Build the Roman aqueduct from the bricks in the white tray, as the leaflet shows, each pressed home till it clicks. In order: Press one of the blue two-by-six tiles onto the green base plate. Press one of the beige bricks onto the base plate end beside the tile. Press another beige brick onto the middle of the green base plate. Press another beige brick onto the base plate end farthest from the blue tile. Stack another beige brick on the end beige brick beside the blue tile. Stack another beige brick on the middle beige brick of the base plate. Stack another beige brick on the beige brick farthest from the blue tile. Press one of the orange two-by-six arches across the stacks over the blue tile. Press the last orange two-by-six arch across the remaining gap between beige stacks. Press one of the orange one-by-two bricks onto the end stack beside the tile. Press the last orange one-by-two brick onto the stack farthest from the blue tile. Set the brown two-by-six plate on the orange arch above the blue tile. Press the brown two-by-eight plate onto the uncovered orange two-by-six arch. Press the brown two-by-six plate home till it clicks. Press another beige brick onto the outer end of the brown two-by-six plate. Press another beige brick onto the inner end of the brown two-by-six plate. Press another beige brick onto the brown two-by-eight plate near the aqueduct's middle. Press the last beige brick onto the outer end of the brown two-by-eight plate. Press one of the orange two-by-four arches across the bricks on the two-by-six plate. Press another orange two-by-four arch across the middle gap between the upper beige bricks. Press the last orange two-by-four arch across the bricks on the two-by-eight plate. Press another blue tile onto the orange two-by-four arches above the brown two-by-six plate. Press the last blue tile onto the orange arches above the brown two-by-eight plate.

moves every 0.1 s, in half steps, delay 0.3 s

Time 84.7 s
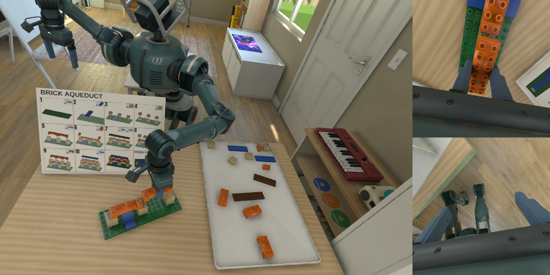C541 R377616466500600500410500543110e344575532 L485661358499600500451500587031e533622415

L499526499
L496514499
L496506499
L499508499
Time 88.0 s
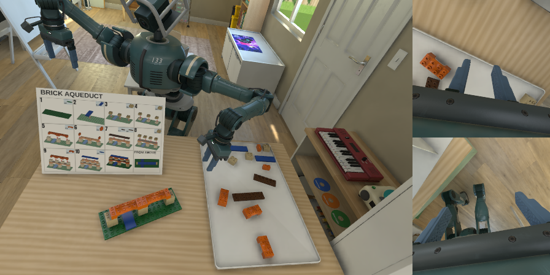C541 R377616466500600500410501543110e344575532 L529660393481598493468500595038e581619459

L593514577498510511500e503502607
L593516577498510511500e496510595
L591516575498510511500e491512585
L591518575498512511500e488510574
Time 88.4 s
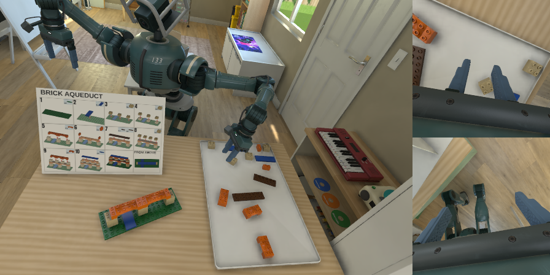C541 R377616466500600500410500543110e344575532 L549662410471596493475500597038e586616486

L590520577499512513500e488512560
L590522577500512511500e489516547
L584522571499510510500e491514533
L575522563500508508500e495508520
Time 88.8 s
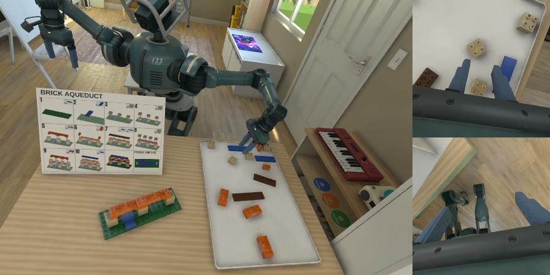C541 R377616467500600500410500543110e344575532 L569665426462592493483501599038e585619505

L556518545500508506500e495506511
L536514529500506503500e500506500
L517508514
L506502505500500500500
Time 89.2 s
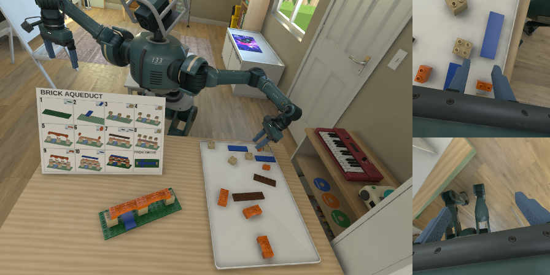C541 R377616467500600500410500543110e344575532 L589670442453588496491500600038e582622513

hold
hold
hold
hold
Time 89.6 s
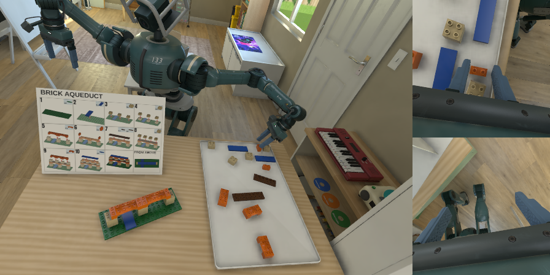C541 R377616466500600500410500543110e344575532 L592672445452588496493500600038e582623514

L500500497
hold
hold
hold
L499520499
